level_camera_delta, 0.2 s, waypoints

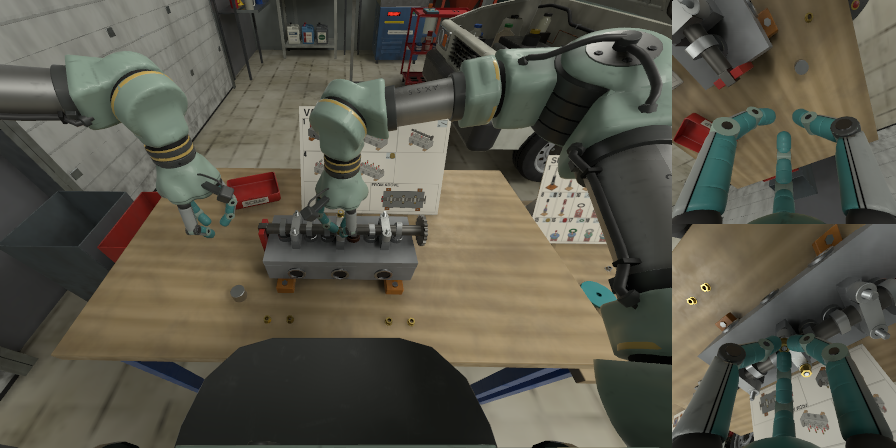R 11 401 350, 0 100 0, -40 0 91, 8, tips 0 -12 147, 11 6 146, -10 6 147. L -240 366 329, 0 100 0, -1 0 -100, 23, tips 0 20 147, 17 -10 147, -17 -10 147. Base. Head 0 48. Camera 1417, 0 75 67, 100 0 0

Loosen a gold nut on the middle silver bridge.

R500499500500516500503t500498500i502501500m498501500 L500500500500500500501t500501500i500500500m500500500 B500500500 E500499
